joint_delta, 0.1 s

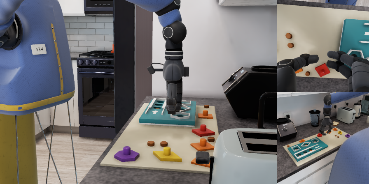R joints 118 23 -119 105 -67 20 61, 749 -61 80, 0 1 -100, -31 95 1, 22, tips 0 -23 158, 15 21 160, -15 22 160. Torso joints 655. Camera 1178 -1111 370, -46 87 -19, 88 47 0

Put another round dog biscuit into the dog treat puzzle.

R506537478498497497455501t500500500i500500500m500501500
